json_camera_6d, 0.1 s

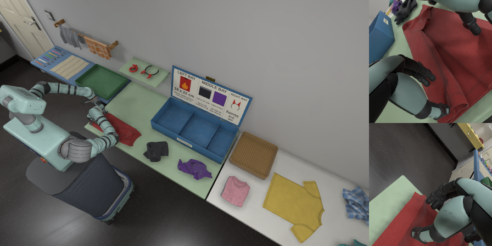R -738 -12 1634, 0 56 83, -86 -43 28, 45, tips 13 11 104, 17 68 105, 3 68 105. L -682 -91 1687, -1 56 83, -86 -43 28, 43, tips 12 -11 105, 18 -67 106, 3 -67 106. Base. Camera 1385, 1 -56 -83
{"right": {"position": [-0.738, -0.012, 1.634], "rotation": [-0.511, 0.712, -0.481, -0.859, -0.426, 0.282], "gripper": 0.045, "thumb": [0.013, 0.011, 0.104], "index": [0.017, 0.068, 0.105], "middle": [0.003, 0.068, 0.105]}, "left": {"position": [-0.682, -0.091, 1.687], "rotation": [-0.512, 0.710, -0.483, -0.859, -0.431, 0.277], "gripper": 0.043, "thumb": [0.012, -0.011, 0.105], "index": [0.018, -0.067, 0.106], "middle": [0.003, -0.067, 0.106]}, "base": [0.000, 0.000, 0.000]}

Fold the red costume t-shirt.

{"right": {"position": [-0.739, -0.010, 1.637], "rotation": [-0.511, 0.712, -0.481, -0.860, -0.426, 0.282], "gripper": 0.045, "thumb": [0.013, 0.012, 0.105], "index": [0.017, 0.068, 0.105], "middle": [0.003, 0.068, 0.105]}, "left": {"position": [-0.683, -0.090, 1.691], "rotation": [-0.512, 0.711, -0.482, -0.859, -0.431, 0.277], "gripper": 0.044, "thumb": [0.013, -0.012, 0.105], "index": [0.018, -0.067, 0.106], "middle": [0.003, -0.068, 0.106]}, "base": [0.000, 0.000, 0.000]}
